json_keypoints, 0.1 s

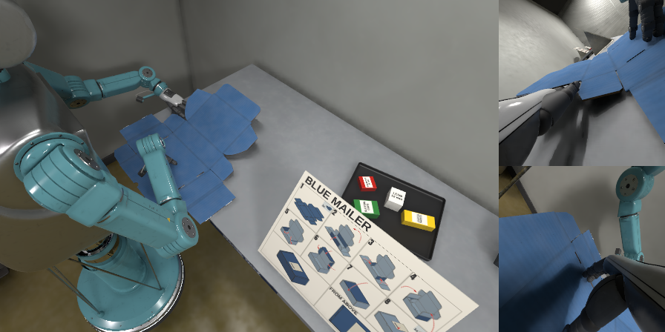R 353 48 795, 43 3 -90, 1 100 4, 96, tips 12 -14 122, 20 105 124, 4 106 125. L 533 193 757, 13 -34 -93, -33 87 -37, 29, tips 56 -104 74, 26 -142 98, 4 -153 102. Base. Camera 98 -679 1622, 42 45 -79, 74 -68 1
{"right": {"points": [301.8, 45.1, 903.2, 352.5, -9.6, 792.8, 353.9, 106.3, 796.9], "thumb": [12.5, -13.7, 122.3], "index": [19.8, 105.5, 123.8], "middle": [4.2, 106.2, 125.4]}, "left": {"points": [517.5, 234.4, 868.7, 525.0, 214.8, 748.0, 541.1, 171.8, 766.1], "thumb": [55.6, -103.6, 74.1], "index": [26.2, -142.4, 97.7], "middle": [4.4, -153.4, 101.7]}, "base": [0.0, 0.0, 0.000]}

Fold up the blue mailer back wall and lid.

{"right": {"points": [302.5, 43.8, 895.0, 352.5, -11.7, 784.6, 353.9, 104.2, 787.9], "thumb": [16.5, -11.6, 123.3], "index": [21.9, 106.2, 123.6], "middle": [4.1, 105.6, 125.7]}, "left": {"points": [508.4, 234.4, 887.7, 512.1, 220.7, 766.0, 524.4, 175.2, 781.5], "thumb": [55.6, -104.6, 74.1], "index": [26.8, -143.0, 97.1], "middle": [4.6, -153.7, 101.4]}, "base": [0.1, -0.1, 0.000]}
